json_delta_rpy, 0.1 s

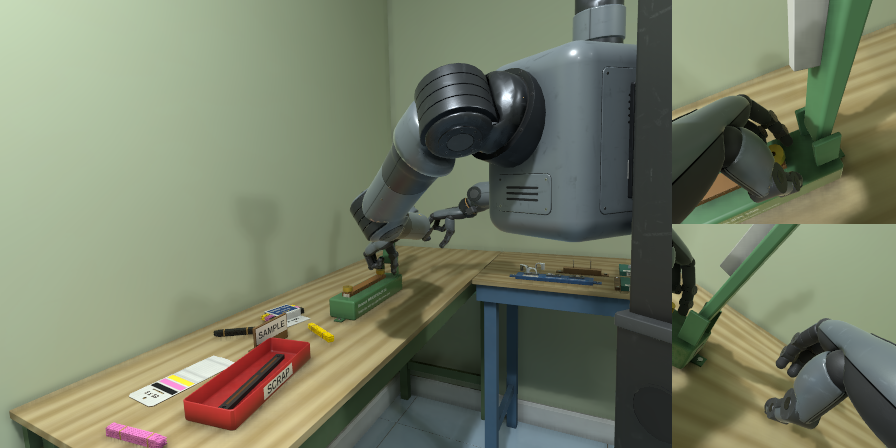R 785 -201 142, 29 19 -94, 80 48 35, 38, tips 17 20 123, 26 74 124, 6 74 124, -13 40 67. L 752 -1 79, 15 -33 -93, -80 -60 8, 19, tips 17 -22 124, 26 -72 125, 6 -44 74, -13 -40 67. Camera -395 585 392, 93 -35 -13, -36 -93 -5

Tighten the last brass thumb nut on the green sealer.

{"right": {"position": {"x": -0.4, "y": 0.0, "z": 0.2}, "rotation": {"roll": 0.0, "pitch": 0.0, "yaw": 0.1}}, "left": {"position": {"x": -1.6, "y": 8.1, "z": -1.0}, "rotation": {"roll": 0.0, "pitch": 0.0, "yaw": 0.1}, "grip": 0.18}}
